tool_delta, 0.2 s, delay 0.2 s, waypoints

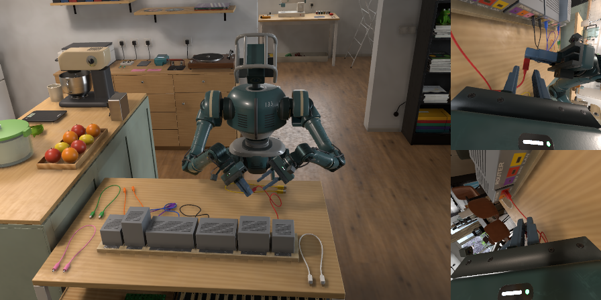R 60 891 1428, 59 70 -40, -56 71 43, 7. L 118 866 1453, -80 59 -10, -57 -71 42, 28. Base. Camera 1020, -2 44 90, 100 4 0

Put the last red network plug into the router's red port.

R500500500500500500493 L500500506 B500501500
